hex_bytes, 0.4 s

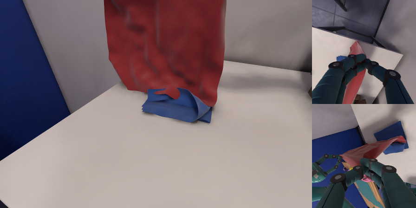R 116 -69 281, -63 71 32, 45 67 -60, 0, tips 0 3 142, 12 0 146, -12 3 148. L -103 -37 396, 9 99 7, 19 -8 98, 0, tips 0 6 146, 12 -5 147, -12 -4 147. Base. Head 26 35. Camera 191, 0 58 81, 100 0 0

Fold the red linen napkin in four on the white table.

6B9812796800800800FFF8008008008008008008008008008446CC754800800800FFF8007E77EF8008147F08008167EF800800800800800
